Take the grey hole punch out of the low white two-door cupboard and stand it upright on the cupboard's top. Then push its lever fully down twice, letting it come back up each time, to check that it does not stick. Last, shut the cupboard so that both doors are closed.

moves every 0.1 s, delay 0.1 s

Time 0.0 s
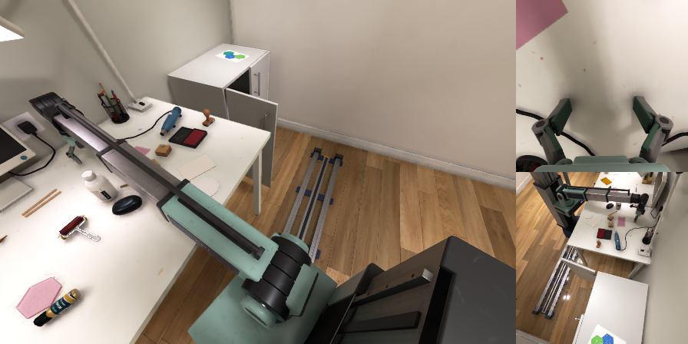C550 R330644396500600500432500426096e351592382 E452549

hold
R500500500 E509496
E533488
E566475
E599464
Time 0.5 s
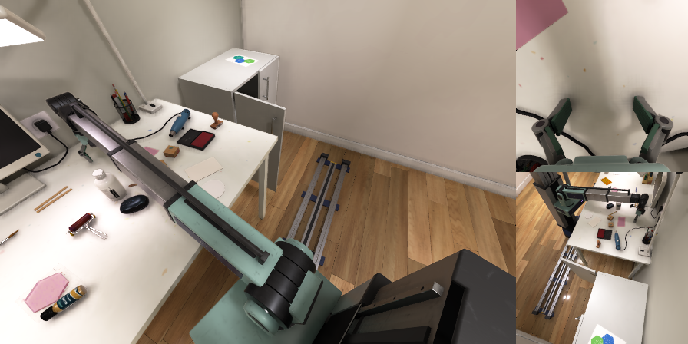C547 R351645414500600500424500435096e370593398 E459547

E621455
E629452
E621455
E597464
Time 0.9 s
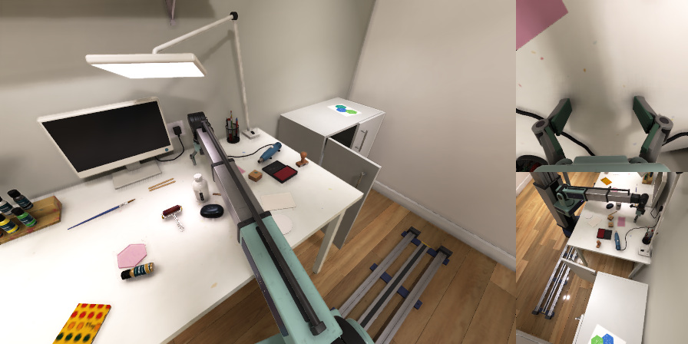C536 R464649462500600500402500482096e473597439 E489536

E563477
hold
hold
hold
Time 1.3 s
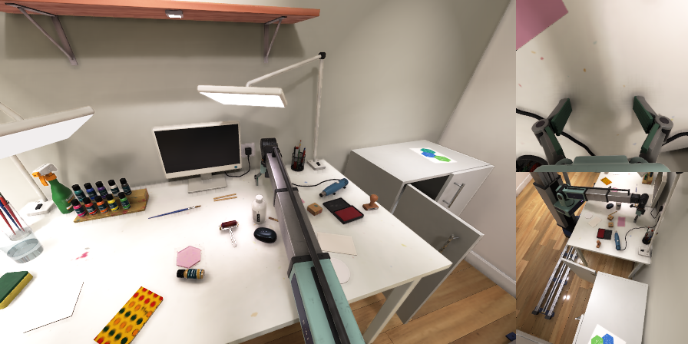C531 R515651464500600500400500503096e518599440 E502531

hold
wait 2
R502495496501502502500
R504488492502505504500
R508479484504508507500
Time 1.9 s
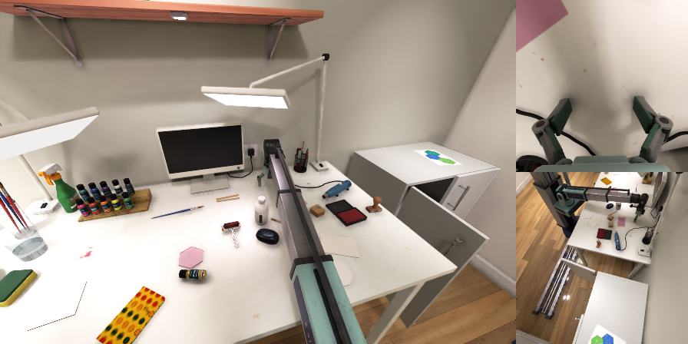C531 R517650463498600501400498506096e521597438 E502531

R511473479506511509460
R513470472507514511460
R515468468507516512460
R516471464507516513460
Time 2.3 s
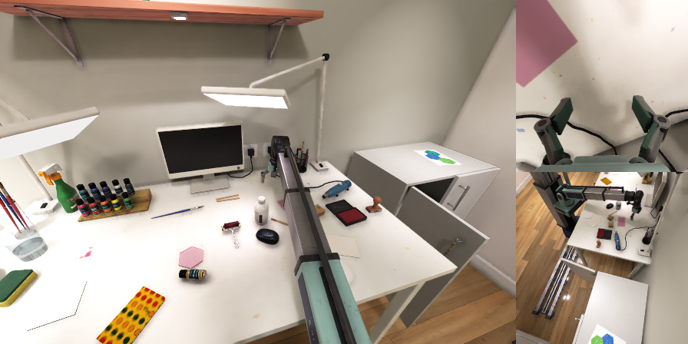C531 R521640454487599510403485520075e530590425 E502531

R516473461508516513464
R516478458508516514500
R516480456508516514500
R517483454507516514500
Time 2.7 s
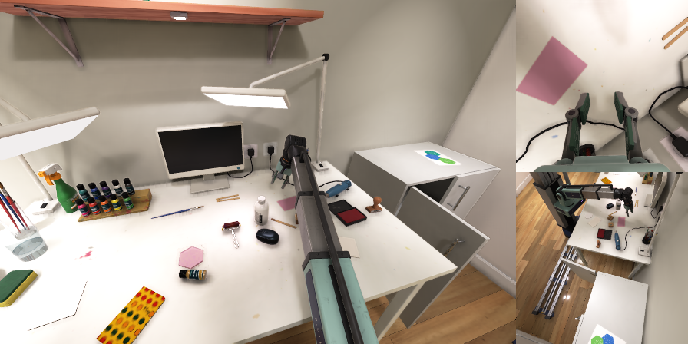C531 R526631440474594523413467536040e541585403 E502531

R517483454507516513500
R517483454508516513500
R517484454508516513500
R517484453508516513500
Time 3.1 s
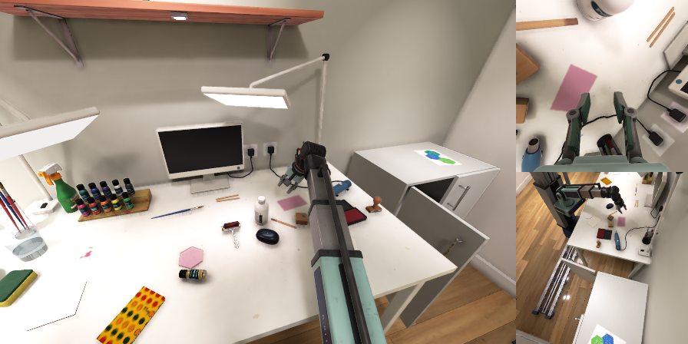C531 R532625424466586537427451548040e551585380 E502531

R517484453507517513500
R517483454508517513500
R517484454508516513500
R516485457507515513500
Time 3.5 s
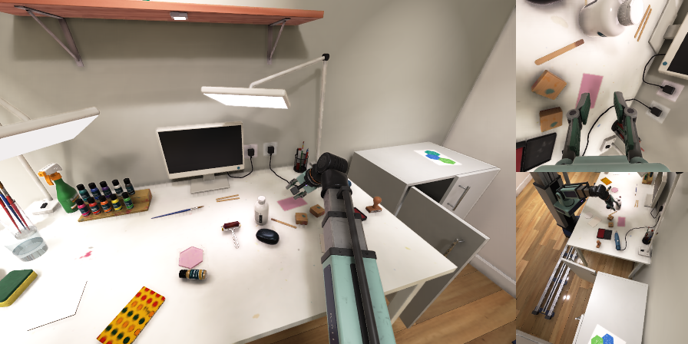C531 R538620410462578550444438555040e556585361 E502531

R515486461506513512500
R511489470505511509500
R508492478504508506500
R505496487
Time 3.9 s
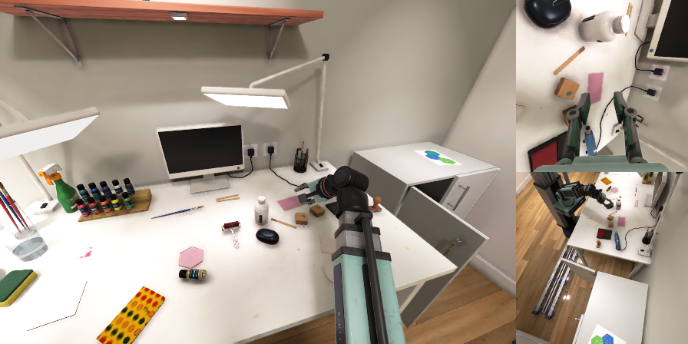C531 R543615396461568562463427557040e560588339 E502531

R503498494501502502500
hold
hold
hold
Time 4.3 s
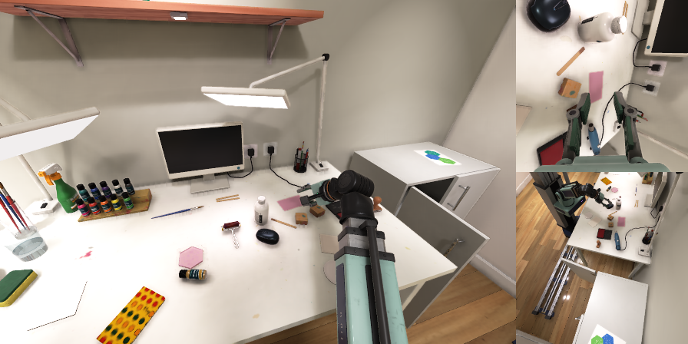C531 R543615395461567564466425557040e561588336 E502531

B500499500
B502495500
B504490500
B505484500
B506479500
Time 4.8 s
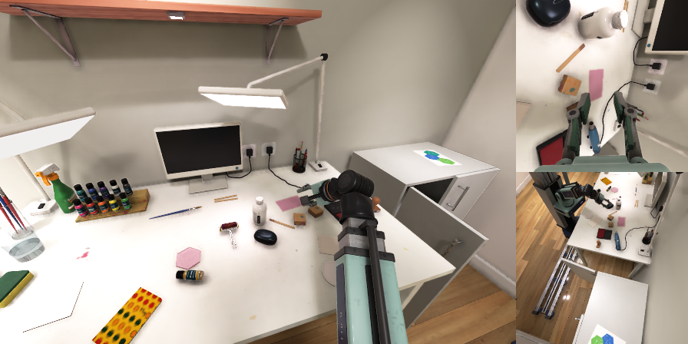C531 R543615395461567564465426557040e561588337 E502531

B508474501
B510469501
B511464500
R500500500 B512460500
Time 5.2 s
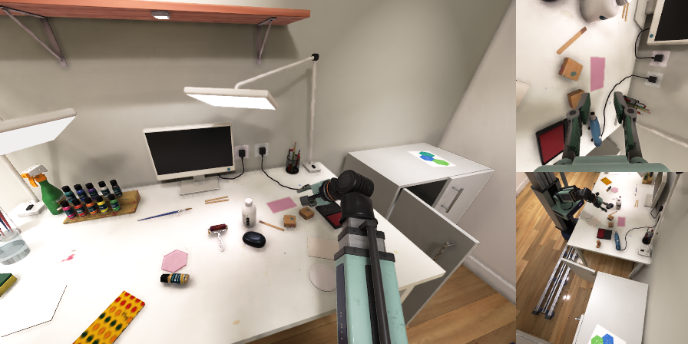C531 R543615395461567564465426557040e561588337 E502531

B514456501
B515452501
B516448500
B517444500
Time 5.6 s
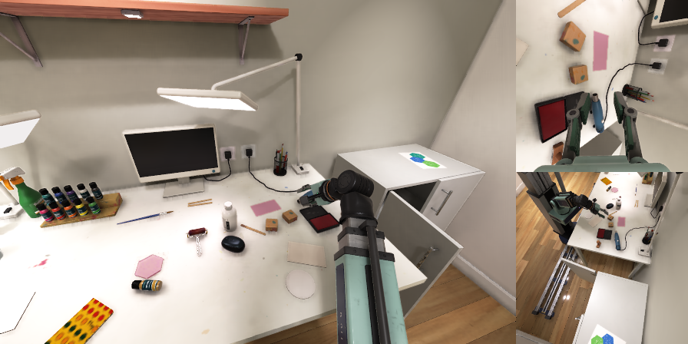C531 R543615395461567564465426557040e561588337 E502531

B518441501
B520439501
B520436501
B520434501
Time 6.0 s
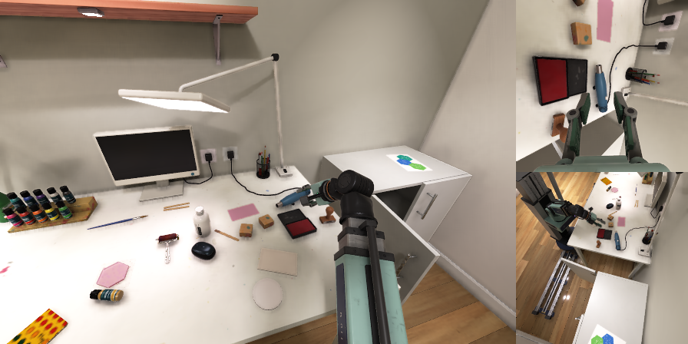C531 R543615395461567563465426557040e561588336 E502531

B521433501
B521431501
B521430501
B521430501
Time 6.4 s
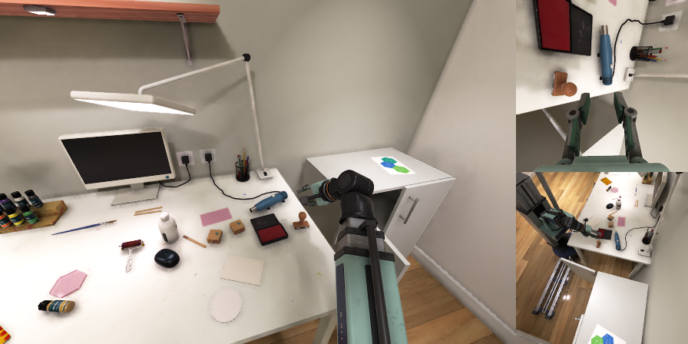C531 R543615395461567564465426557040e561588336 E502531

B521430501
B522430501
B521431501
B520432501
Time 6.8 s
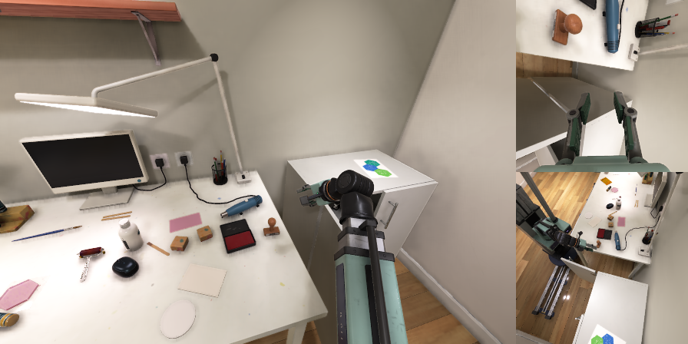C531 R543615395461567563465426557040e561588336 E502531

B520434500
B519435500
B519438501
B518441501
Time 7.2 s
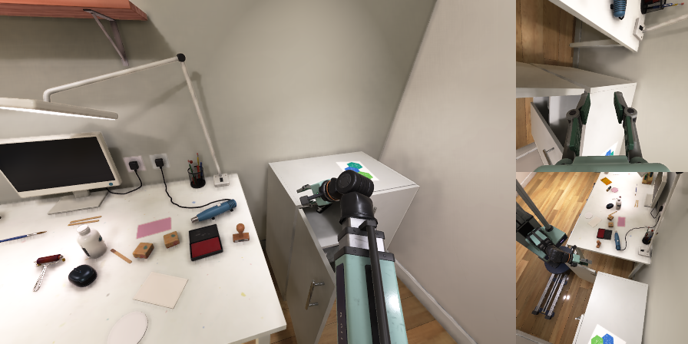C531 R543615395461567564465426557040e561588337 E502531

B516444501
B516447501
B515451501
B513455500
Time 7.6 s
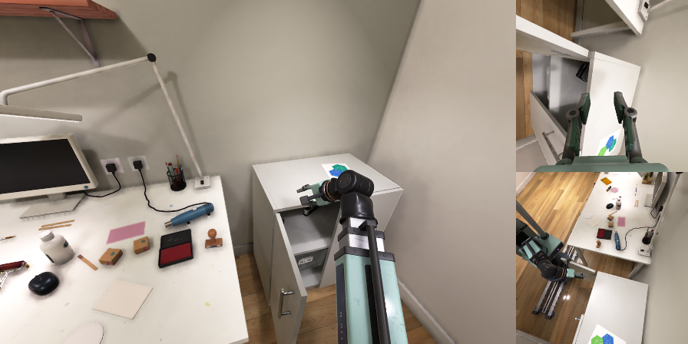C531 R543615395461567563465426557040e561588337 E502531

B512459500
B511463500
B509468501
B508474501
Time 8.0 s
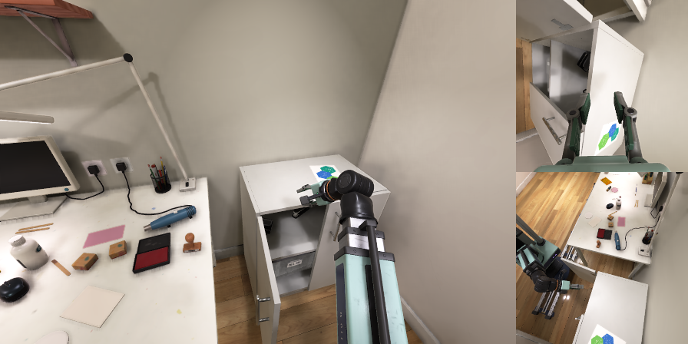C531 R543615395461567563465426557040e561588337 E502531

B507479500
B505483500
B503488500
B501494500
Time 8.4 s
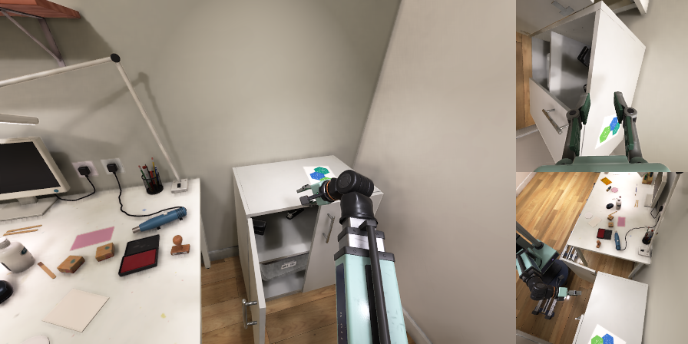C531 R543615395461567563465426557040e561588336 E502531

hold
hold
hold
hold
hold
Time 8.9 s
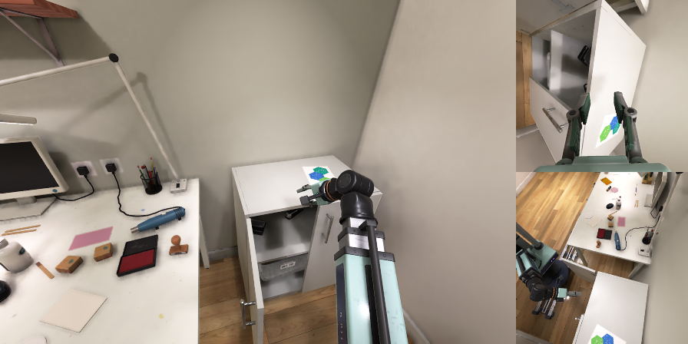C531 R543615395461567564465426557040e561588337 E502531

R500503500
R500508500e500508500
R500515500e500515500
R500521500e500522500
R500527500e500527500
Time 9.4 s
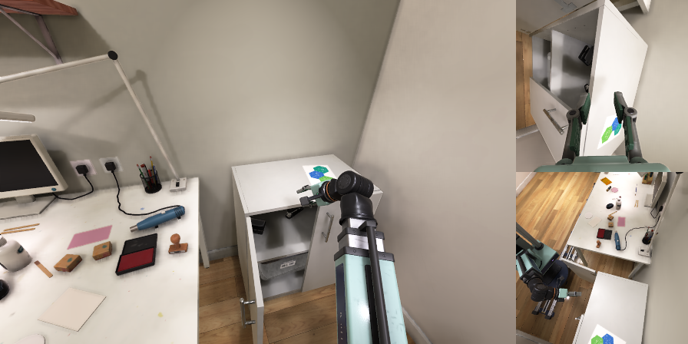C531 R543615395461567564465426557040e561588337 E502531

R500532500e500532500
R500533500e499532499
R500531500e500531500
R500529500e500529500
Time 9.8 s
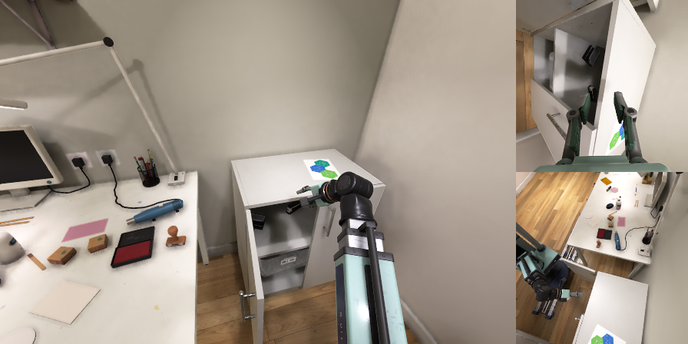C531 R543616395461567564465426557040e561588336 E502531

R500527500e500527500
R500527500e500527500
R500527500e500527500
R500529500e499528499
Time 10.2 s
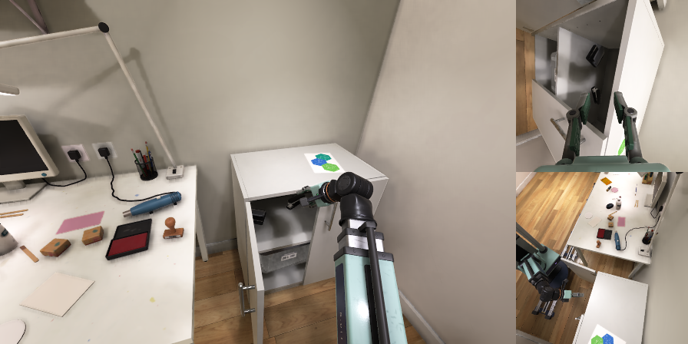C531 R543616395461567564465426557040e561589336 E502531

R500528500e500528500
R500528500e500528500
R500527500e500527500
R500527500e500527500
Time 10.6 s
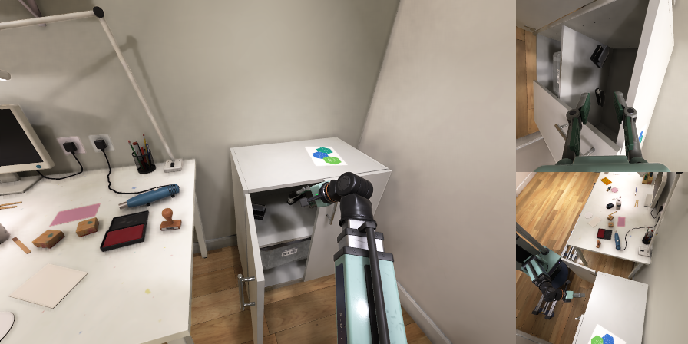C531 R543617395461567564465426557040e561589336 E502531

R500526500e500526500
R500525500e500525500
R500524500e500524500
R500520500e500521500
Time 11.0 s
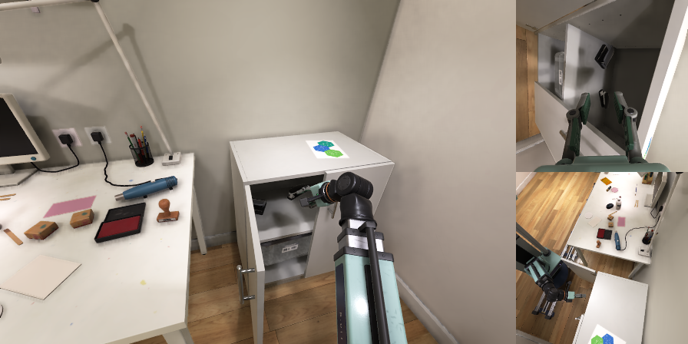C531 R543616395461567564465426557040e561589336 E502531

R500515500
Re500508500
hold
hold
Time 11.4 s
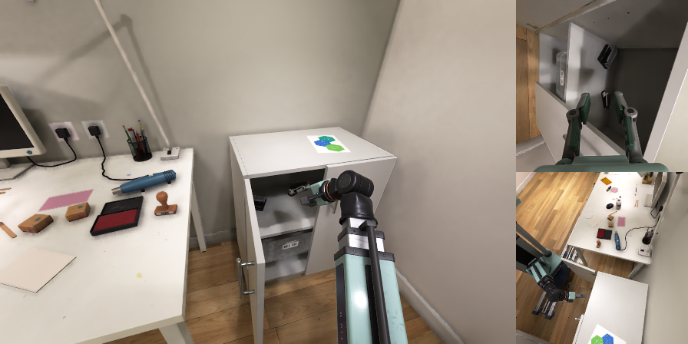C531 R543615395461567564465426557040e561588337 E502531

hold
R497509503501500502500
R493518506503500503500
R488532511505500506500
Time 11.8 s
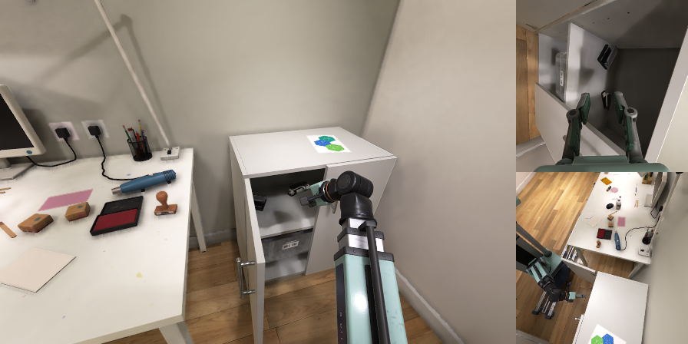C531 R542617396460565564467424556040e561591337 E502531

R483542515506500508500
R480550519508500510500
R477553523509501511500
R476553527509501512500
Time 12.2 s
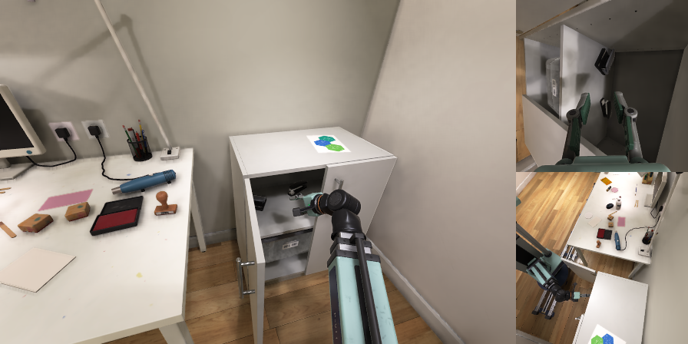C531 R536633402453555570475417549040e558608338 E502531

R474551531509501512500
R473546536509500512500
R471542541509500512500
R470536546509500512500
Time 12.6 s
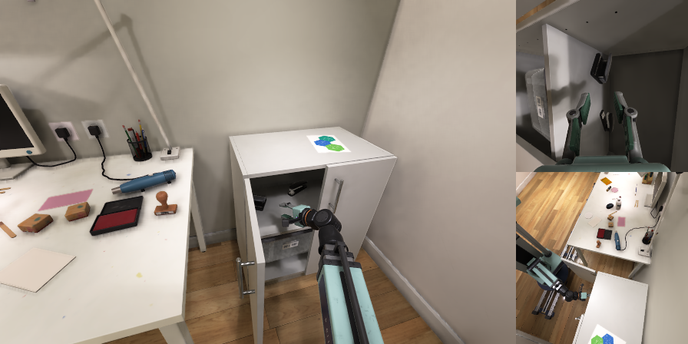C531 R527648412447541574487410541040e555624343 E502531

R470532549509501512500
R471527549509501511500
R473523546508500510500
R479518538506500508500
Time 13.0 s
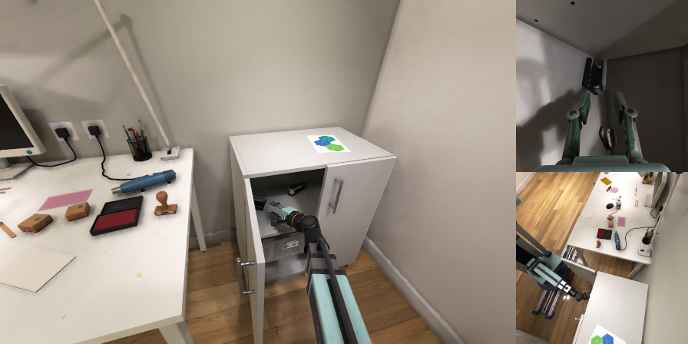C531 R517659428443525578500405531040e549640357 E502531

R484513528504500506500
R491507515
R496503506501500502500
hold
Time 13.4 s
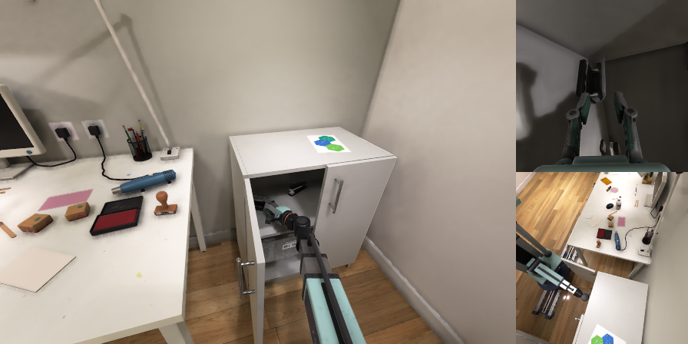C531 R512663438442518579507404526040e545649368 E502531

hold
hold
R496501506
R491502512
R485503519501500500500
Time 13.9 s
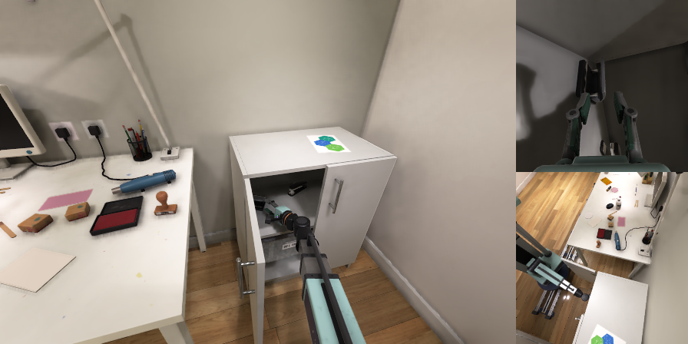C531 R511663438442517579507404526040e544650369 E502531

R482504523
R482505524
R483505523
R484505522
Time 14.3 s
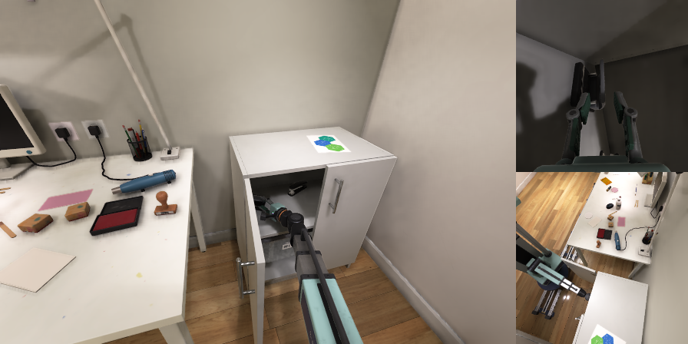C531 R505664446442517579507403525040e539651377 E502531

R484504521
R486504519
R488503516
R493502510
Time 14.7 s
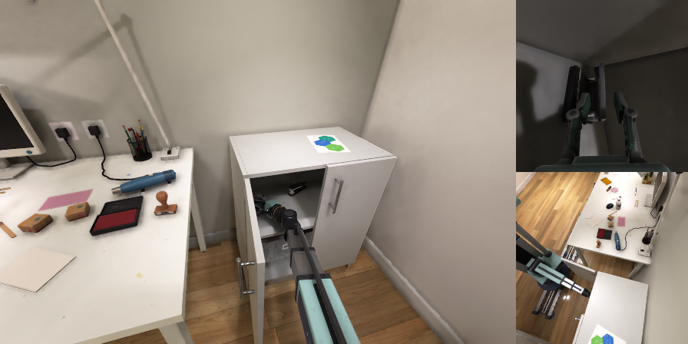C531 R500666453442517579507403525040e534653384 E502531

hold
hold
R500500500500500500460
hold
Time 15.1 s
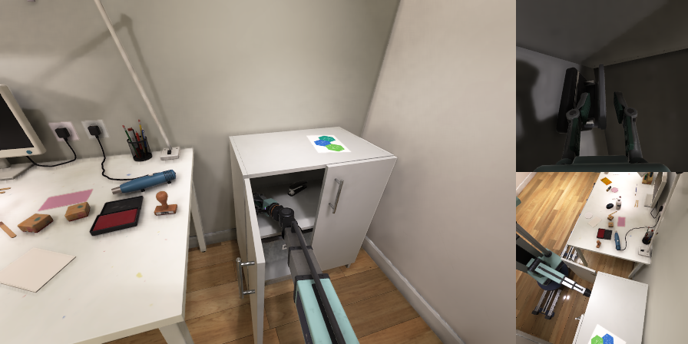C531 R499666455442517579507403525040e534653385 E502531

hold
hold
hold
hold
hold
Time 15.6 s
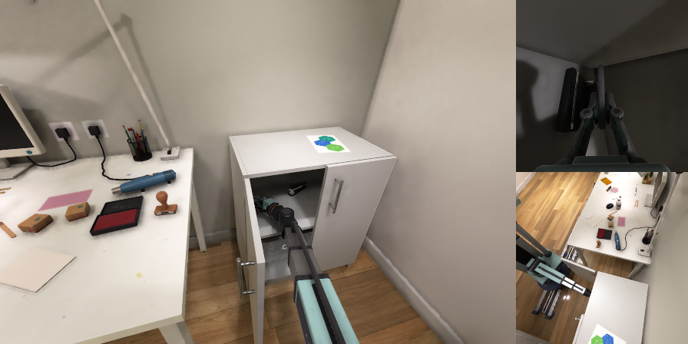C531 R499666455442516579507403525008e534653385 E502531

R501495498
R502489497
R503483495
R503482496
R502486497
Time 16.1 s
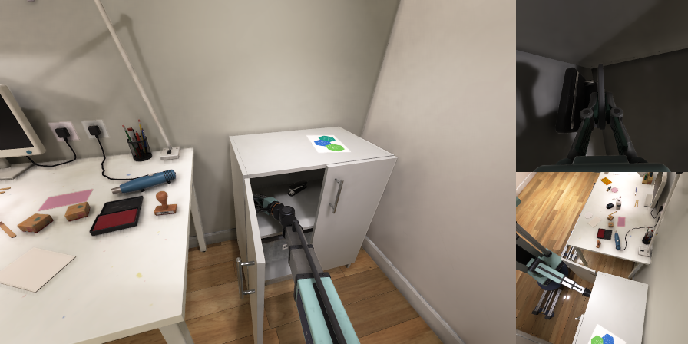C531 R500662454442517579507404526008e534649384 E502531

hold
hold
hold
hold
R506497492
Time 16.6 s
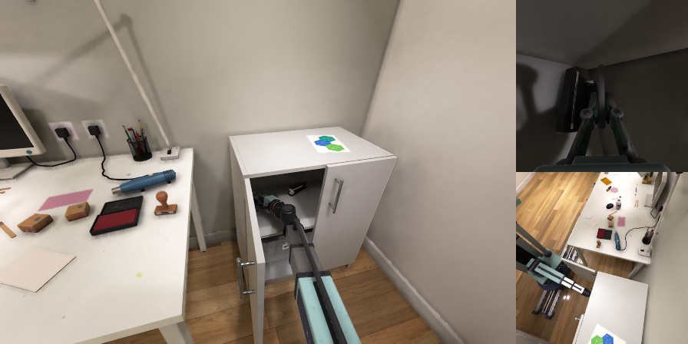C531 R500660454442517579507404526008e535647384 E502531

R512496484500499499500
R522493471499498498500
R528491462498497498500
R534487454498496498500
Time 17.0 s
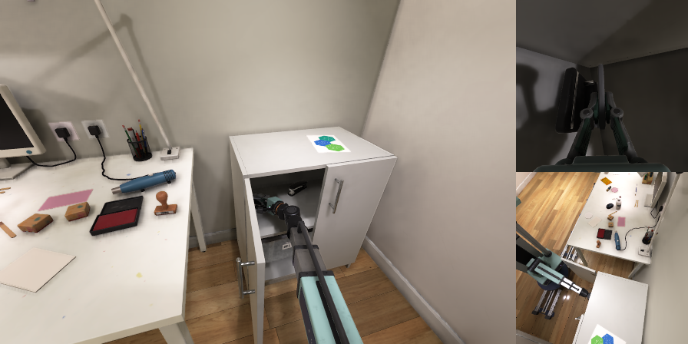C531 R505659447441519578505404527008e538646379 E502531

R536486450497495498500
R537483449497495497500
R537480449497495497500
R537476450498496497500
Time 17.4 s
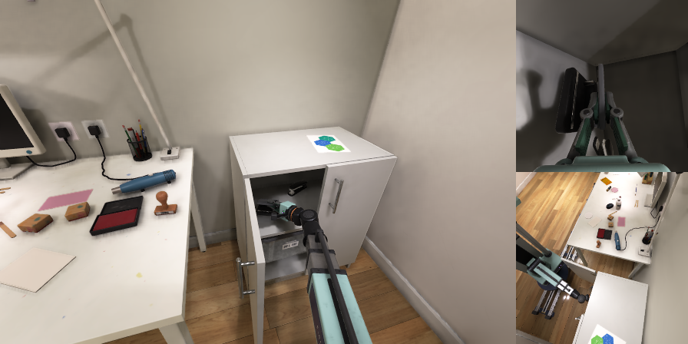C531 R519653428437524573500405531008e553638361 E502531

R536473451498496498500
R535470452497496498500
R534467453497495498500
R534466453497495497500
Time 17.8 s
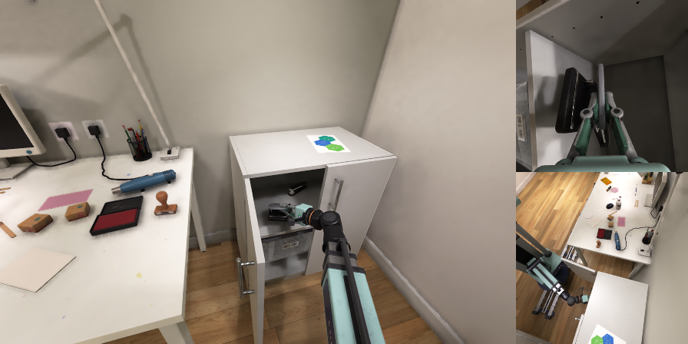C531 R531643411434529569495406535008e564627347 E502531

R534465454498495497500
R533463455498495498500
R531459459497495498500
R528453463497496498500
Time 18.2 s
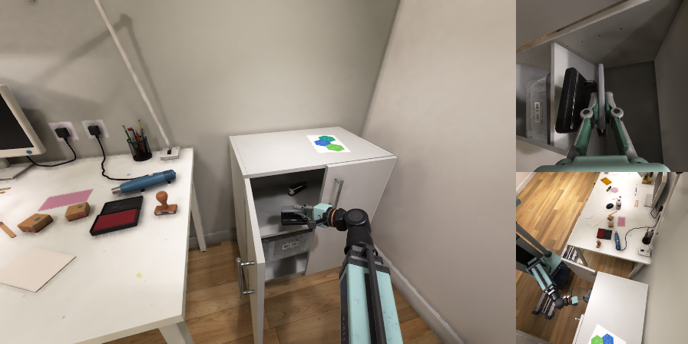C531 R543630395431534564490408538008e574616335 E502531

R523448468498497498500
R517442475
R512437483
R507433491
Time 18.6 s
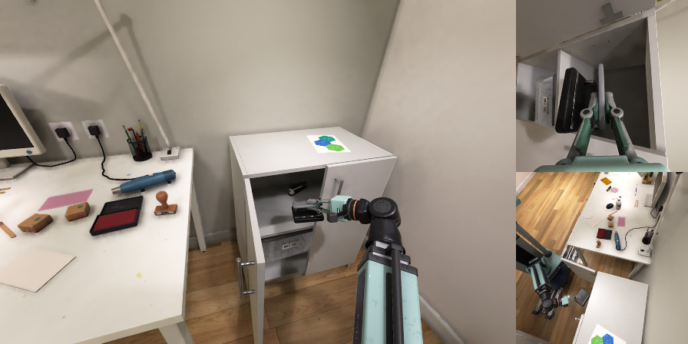C531 R550612385430537561487409540008e579599329 E502531

R503432496501499501500
R501431499
R500432501
R499432503
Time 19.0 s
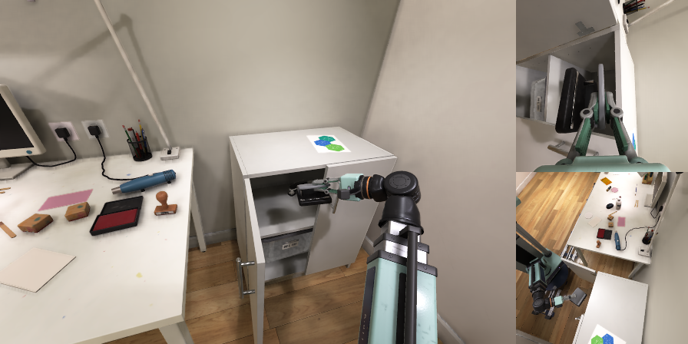C531 R551591384430537561486409540008e581585329 E502531

R497435507501500501500
R493445516502503502500
R488458527504506503500
R482476541506510505500
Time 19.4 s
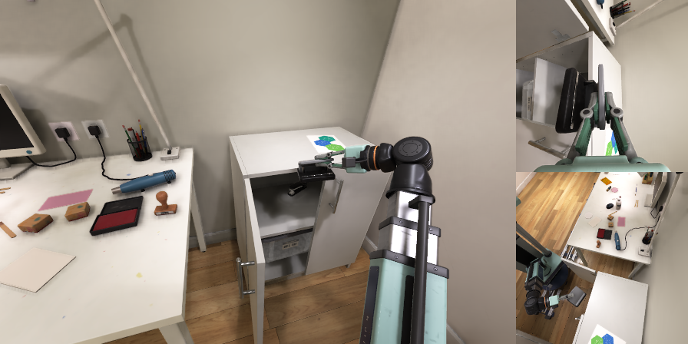C531 R548569389431535564489409539008e580564334 E502531

R477490551508513506500
R474501557508514507500
R473506560509515507500
R474509560508515507500
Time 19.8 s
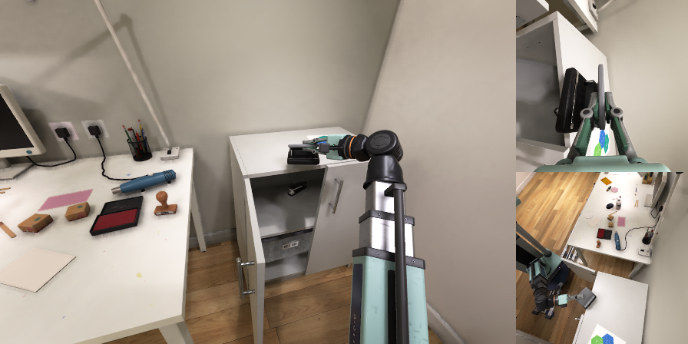C531 R540567408440524576501405531008e569567344 E502531

R475512558508515506500
R479516549507512505500
R483519538505509504500
R490520523503506502500
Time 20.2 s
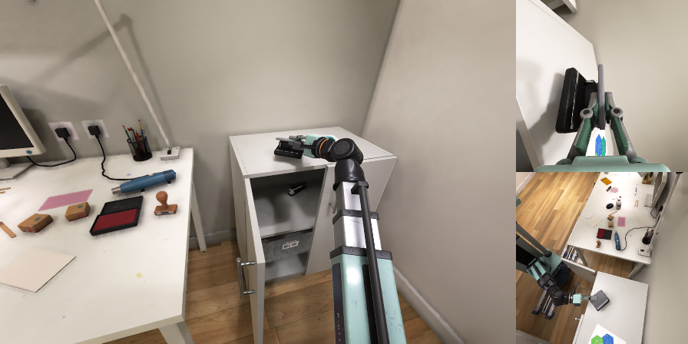C531 R532572426451514586512403523008e557576355 E502531

R495518511
R500515503
R501512500
R500508499
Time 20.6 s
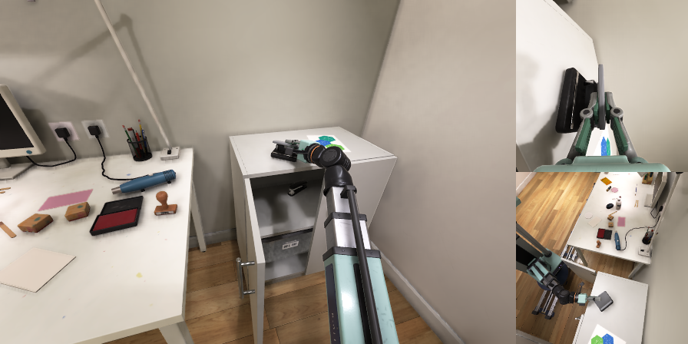C531 R531577428453513587513403521008e555580356 E502531

hold
hold
hold
R501503499500500500531
hold
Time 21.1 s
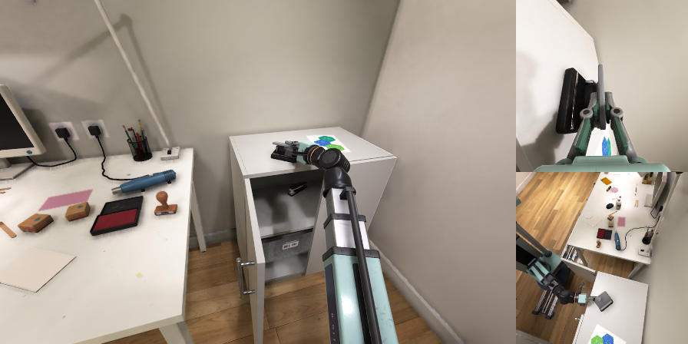C531 R531578429453513588513403521009e555581356 E502531

hold
R500502499
hold
hold
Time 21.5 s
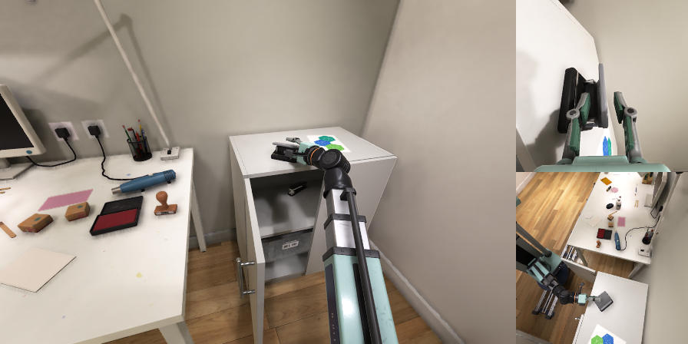C531 R531579428454513588513403521040e555582356 E502531

R499500499
R496497493
R493494485
R488491474
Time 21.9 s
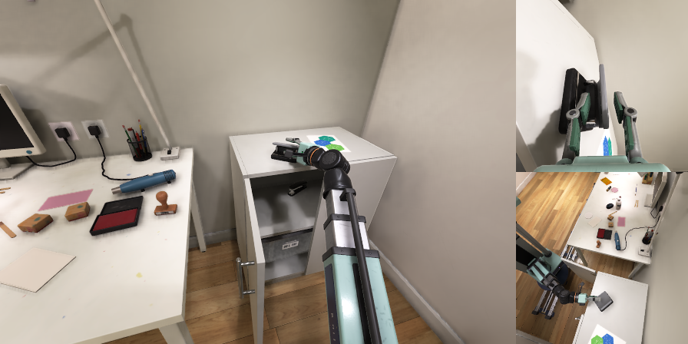C531 R530578427454513588513403521040e554581354 E502531

R485489468499500500500
R486487470497501499500
R490487479495502498500
R494485488491503495500
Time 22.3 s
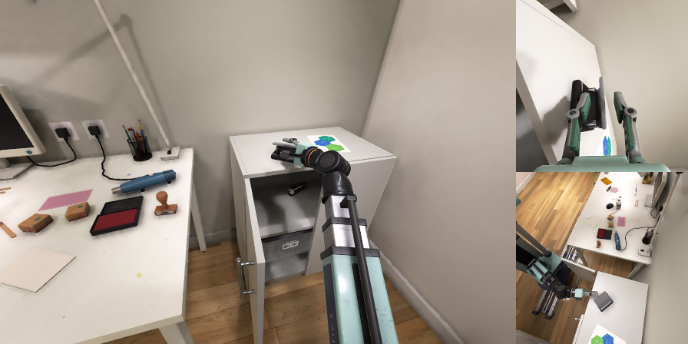C531 R526575418454514588512403522040e551579346 E502531

R497484494487505493500
R499483498483506491500
R501484501482507491460
R501486504481507490500
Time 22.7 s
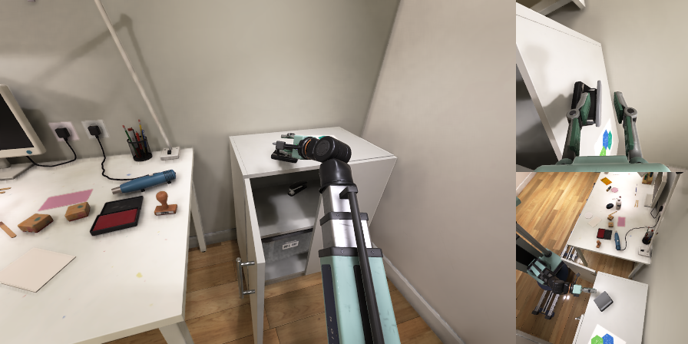C531 R525569415461532586506407537040e546563346 E502531

R502489507481508490500
R501493511481508490500
R501495514481508490500
R501498516481507490500
